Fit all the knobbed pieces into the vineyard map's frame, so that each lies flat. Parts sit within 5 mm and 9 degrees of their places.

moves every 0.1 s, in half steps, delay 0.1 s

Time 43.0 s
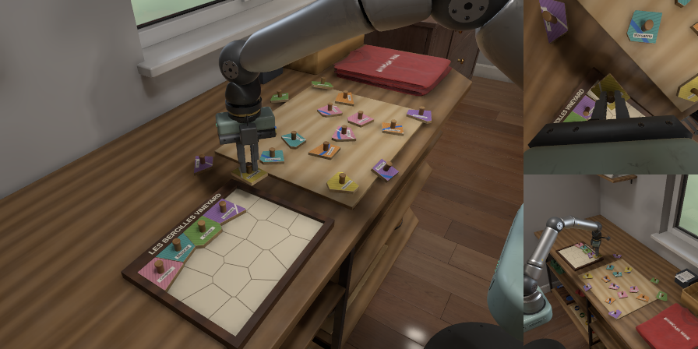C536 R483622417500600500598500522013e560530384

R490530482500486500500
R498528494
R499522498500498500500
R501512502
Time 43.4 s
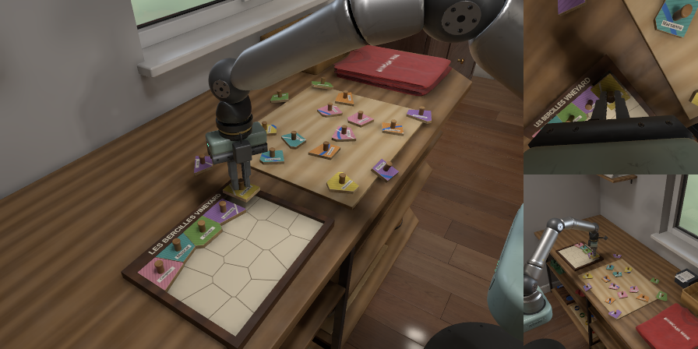C536 R480628412500600500594500534013e557533382

hold
hold
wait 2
R500502500501500502500
R500504500
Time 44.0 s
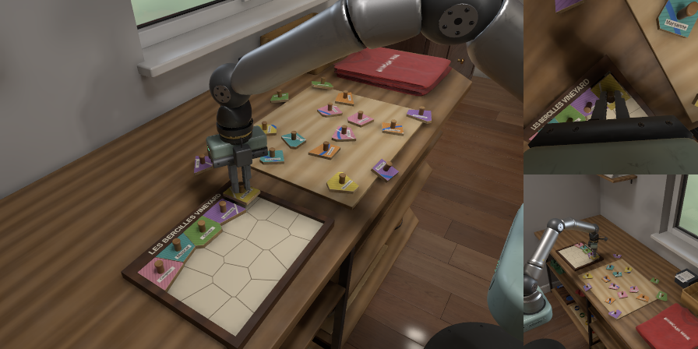C536 R480629412500600500594500535013e557533383

R500508500501500502500
R500512500
R500512500
R499510503
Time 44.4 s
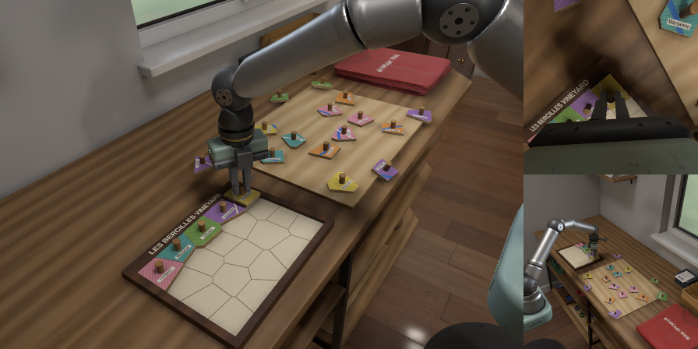C536 R480631412499600501594501535013e557533382

R499508503
hold
R500502500
hold
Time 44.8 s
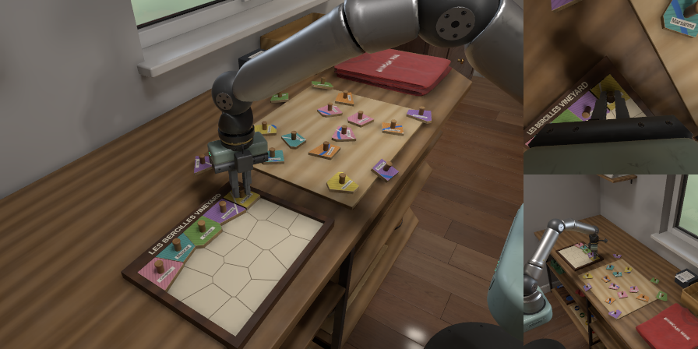C536 R480633413499600501594501535013e556534383

hold
R500502500500500500515
hold
R500500500
hold
R500492500
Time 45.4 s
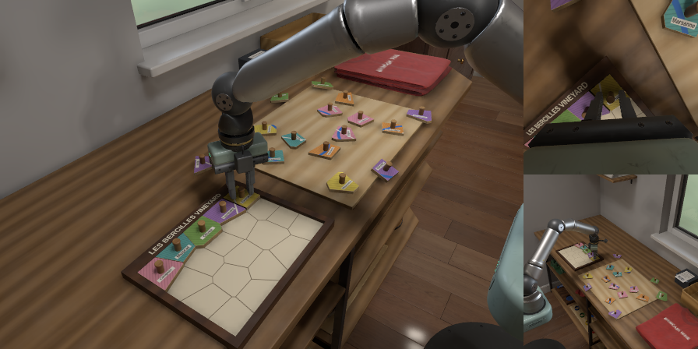C536 R480633413499600501594501535028e556534383

R500478500
R503466503
R512462508
R531470522500502500500
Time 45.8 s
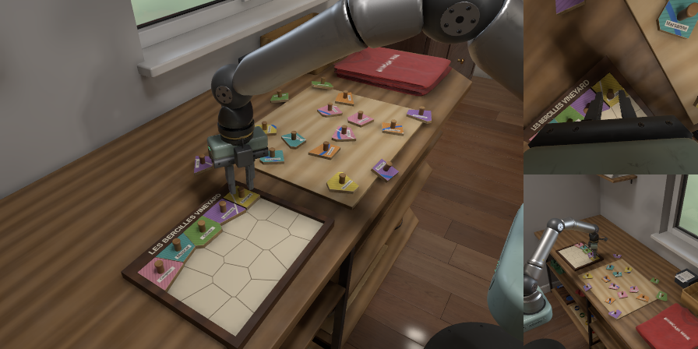C536 R480629413499600501594501535028e558532383

R555484537
R579496553
R592500563
R598500567499502498500
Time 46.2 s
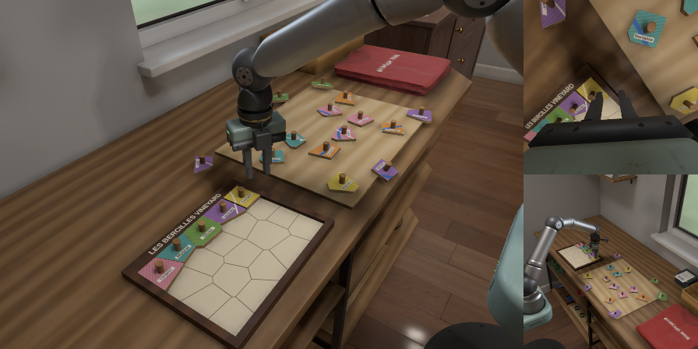C536 R492625421499600501594501534028e565524385

R600500566
R600500566
R601498568
R601500568
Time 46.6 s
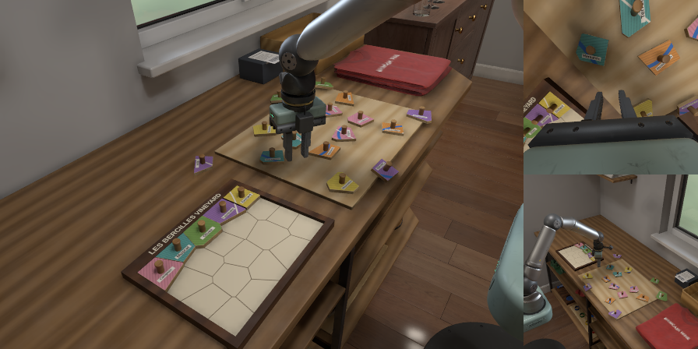C536 R516625437499600500594501533028e578514393

R601500568
R598500567
R598500567499502498500
R600500566
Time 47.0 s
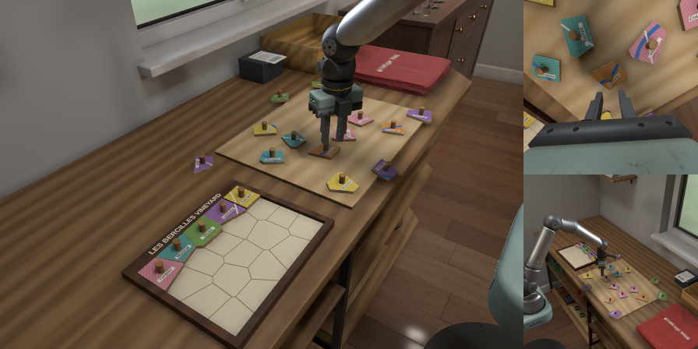C536 R536625450499600500594501533028e586511398

R601500568
R601500568
R598500567500502500500
R600500566
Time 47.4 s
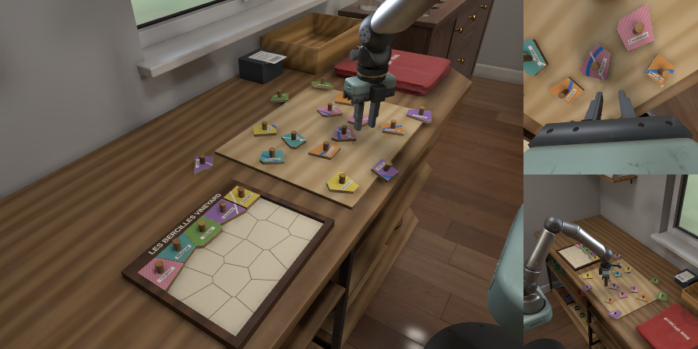C536 R558625465499600500595501532028e594509405

R600500566
R598500567
R599500569e522510536
R597500565501502497500
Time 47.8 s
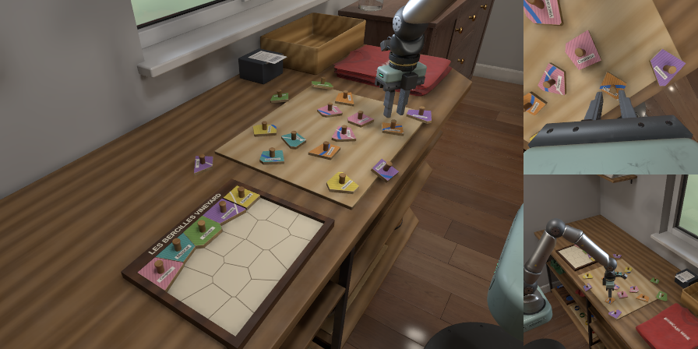C536 R580625480499600500595501531028e601509413

R591500561
R573504549500502500500
R549508533
R525510518
